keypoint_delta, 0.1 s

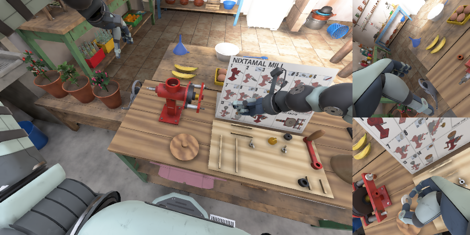R 208 401 335, -90 34 26, 42 84 34, 9, tips 15 23 91, 15 53 92, 5 37 55, -8 35 49. L -184 261 486, 0 100 0, -23 0 -97, 81, tips 13 10 103, 18 -89 104, 3 -89 105, -11 -90 102. Base. Camera 607, 0 82 57, 100 0 0

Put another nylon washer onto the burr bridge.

R486534503496468500482453496t500503498i501494498m500500500r500500500 L500500500 B500500500
